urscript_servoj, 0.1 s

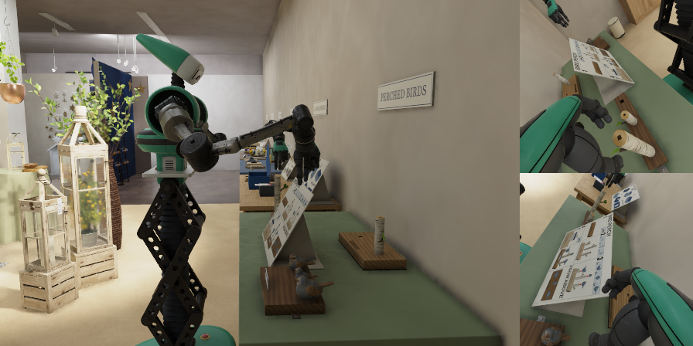R joints 35 55 -5 76 88 -103 -70, 452 -427 1126, -1 -1 -100, 30 95 -1, 61, tips 14 9 124, 24 85 125, 6 85 125, -10 40 66, -22 39 59. L joints 35 48 -13 80 88 -104 -78, 452 344 1079, 0 0 -100, 1 100 0, 50, tips 15 -14 124, 24 -79 125, 6 -79 125, -10 -41 66, -22 -39 60. Torso joints 417. Base. Camera 247 -1636 1309, 6 99 -13, 100 -6 0
servoj([0.6024, 0.9537, -0.0862, 1.3279, 1.5401, -1.7956, -1.2262]) # right
rq_move(92) # right
set_thumb([0.014, 0.009, 0.124]) # right
set_index([0.024, 0.085, 0.125]) # right
set_middle([0.006, 0.085, 0.125]) # right
set_ring([-0.010, 0.040, 0.066]) # right
set_little([-0.022, 0.039, 0.059]) # right
servoj([0.6063, 0.8312, -0.2294, 1.3910, 1.5297, -1.8113, -1.3667]) # left
rq_move(122) # left
set_thumb([0.015, -0.014, 0.124]) # left
set_index([0.024, -0.079, 0.125]) # left
set_middle([0.006, -0.079, 0.125]) # left
set_ring([-0.010, -0.041, 0.066]) # left
set_little([-0.022, -0.039, 0.060]) # left
set_torso([0.417])
set_base([0.000, 0.000, 0.0000])

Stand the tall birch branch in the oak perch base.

rq_move(91) # right
set_thumb([0.015, 0.009, 0.124]) # right
set_index([0.024, 0.086, 0.125]) # right
set_little([-0.021, 0.039, 0.059]) # right
servoj([0.5882, 0.8245, -0.2327, 1.3945, 1.5222, -1.7933, -1.3728]) # left
rq_move(123) # left
set_middle([0.006, -0.078, 0.125]) # left
set_little([-0.021, -0.039, 0.060]) # left
set_base([0.000, 0.000, -0.0003])
